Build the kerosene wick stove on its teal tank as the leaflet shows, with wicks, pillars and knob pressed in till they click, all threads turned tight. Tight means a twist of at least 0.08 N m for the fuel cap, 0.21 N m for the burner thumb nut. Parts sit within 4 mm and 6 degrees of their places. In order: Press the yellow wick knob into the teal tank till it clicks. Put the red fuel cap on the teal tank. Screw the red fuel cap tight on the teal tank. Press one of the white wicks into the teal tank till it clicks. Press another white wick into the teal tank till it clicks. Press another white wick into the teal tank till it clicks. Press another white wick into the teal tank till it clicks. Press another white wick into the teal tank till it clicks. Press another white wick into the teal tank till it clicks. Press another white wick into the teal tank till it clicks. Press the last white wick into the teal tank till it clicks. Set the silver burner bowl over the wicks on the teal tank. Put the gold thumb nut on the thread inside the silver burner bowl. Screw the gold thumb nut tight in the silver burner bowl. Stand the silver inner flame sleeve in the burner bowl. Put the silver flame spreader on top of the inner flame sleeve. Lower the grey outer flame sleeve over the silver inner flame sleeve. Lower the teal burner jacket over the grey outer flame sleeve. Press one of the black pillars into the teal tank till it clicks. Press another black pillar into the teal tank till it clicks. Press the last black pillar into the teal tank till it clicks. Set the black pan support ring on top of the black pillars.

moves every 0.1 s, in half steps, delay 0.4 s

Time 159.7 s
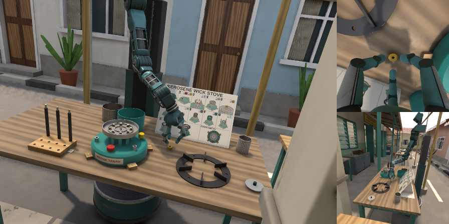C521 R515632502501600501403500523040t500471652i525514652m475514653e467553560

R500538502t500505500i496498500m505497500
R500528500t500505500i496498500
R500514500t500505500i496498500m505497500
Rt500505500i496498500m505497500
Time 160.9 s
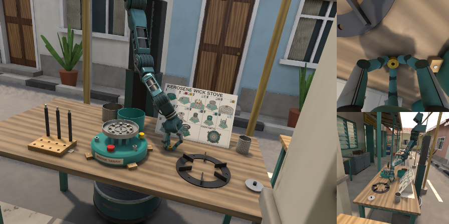C521 R515641503500600500403500523024t500480653i518511653m483510653e469551557

R500488498i476486485
R500472498500498500500m525485483
R500446500500490500500
R496422500500482500500
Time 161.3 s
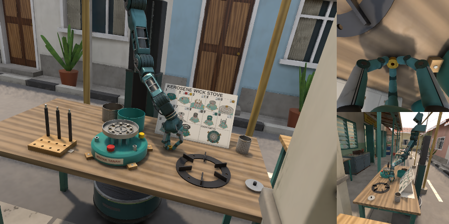C521 R515642503500600500403500523020t500481652i516509651m485509652e469551557

R486402497500476500500
R471394492500474500500
R451398486500472502500
R430410480502472502500
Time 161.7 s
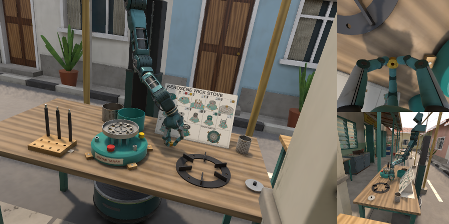C521 R515634503500600500402500519020t500481652i516509651m485509652e467552559

R410432475502474502500
R397450470502478500500
R389466471502480500500
R389472469502482500500
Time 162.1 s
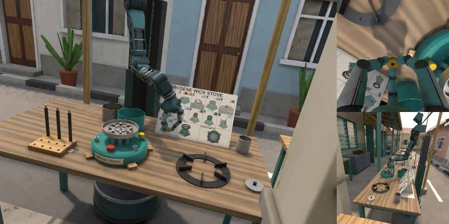C521 R508613501500600499400500501020t500481652i516509651m485509652e463554562

R389476469500484502500t500521488i477485485m524485483
R389478467500486502500i477485485m524484483
R391480469500490502500t500519489i480487487m522486485
R397482472500494500500t500521489i477485485m524484483
